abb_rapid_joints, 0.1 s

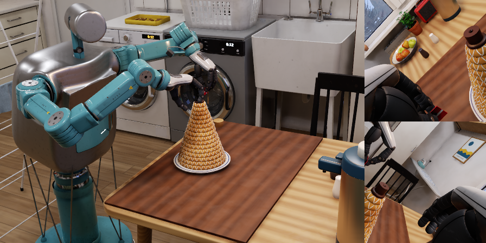R joints 99 30 -55 87 90 -61 -8, 630 -43 294, 19 34 -92, 45 80 39, 36, tips 15 21 125, 21 72 125, 4 73 126. L joints 110 52 -68 118 70 -95 60, 544 217 248, 0 1 -100, -100 1 0, 0, tips 15 -40 124, 21 -52 125, 4 -51 125. Torso joints 164. Base. Camera 1425 -1375 881, -49 78 -39, 86 51 -5
T_ROB_R: MoveAbsJ [99.0,30.5,-55.5,86.6,89.7,-61.5,-8.2], vmax, fine, tool0;
T_ROB_R: g_MoveTo 36.2;
T_ROB_R: Set_thumb [14.7,21.3,124.6];
T_ROB_R: Set_index [21.1,72.2,125.5];
T_ROB_R: Set_middle [3.7,72.7,125.6];
T_ROB_L: MoveAbsJ [110.0,51.8,-68.2,117.5,70.4,-95.0,60.1], vmax, fine, tool0;
T_ROB_L: g_MoveTo 0.0;
T_ROB_L: Set_thumb [15.5,-40.1,124.1];
T_ROB_L: Set_index [21.0,-52.0,125.2];
T_ROB_L: Set_middle [3.5,-51.2,125.4];
Set_torso [164.1];
Set_base [0.0,0.0,0.0];

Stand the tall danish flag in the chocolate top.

T_ROB_R: MoveAbsJ [98.7,30.7,-55.5,87.0,89.5,-61.3,-8.1], vmax, fine, tool0;
T_ROB_R: g_MoveTo 36.0;
T_ROB_R: Set_thumb [14.9,21.0,124.6];
T_ROB_R: Set_index [21.1,72.3,125.5];
T_ROB_R: Set_middle [3.7,72.8,125.6];
T_ROB_L: MoveAbsJ [113.6,42.2,-68.3,110.8,70.9,-98.6,62.4], vmax, fine, tool0;
T_ROB_L: Set_thumb [16.5,-48.7,120.7];
T_ROB_L: Set_index [20.5,-46.3,122.9];
T_ROB_L: Set_middle [4.8,-47.8,123.8];
Set_torso [165.1];
Set_base [0.1,0.1,0.0];
